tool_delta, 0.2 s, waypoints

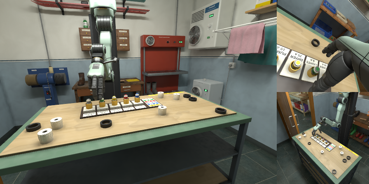R -205 192 670, -1 100 -3, 8 -3 -100, 113, tips 20 -11 148, 30 122 150, 8 120 151, -13 48 79. Base. Camera 300, 0 27 96, 100 2 0

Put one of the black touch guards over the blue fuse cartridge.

R500500500500500500503t499498499i501504499m500507499r500500500 B500500500
